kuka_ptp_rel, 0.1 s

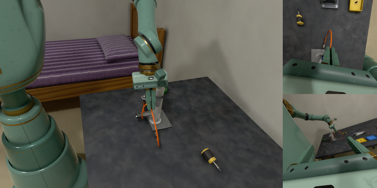R joints -10 48 -18 132 129 -51 124, 269 -87 339, 12 99 -7, 99 -12 -10, 110. L joints 9 79 -32 108 -133 61 -7, 385 451 180, 32 -3 -95, -32 -94 -7, 3. Torso joints 494. Camera 801 178 624, -68 38 -62, 45 89 5

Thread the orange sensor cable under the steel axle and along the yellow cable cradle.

R: PTP_REL {A1 -0.06, A2 0.01, A3 0.03, A4 0.04, A5 -0.01, A6 0.02, A7 -0.03}
L: PTP_REL {A1 -0.05, A2 0.06, A3 0.01, A4 0.05, A5 0.02, A6 -0.07, A7 0.07}
L: GRIP(0.3)
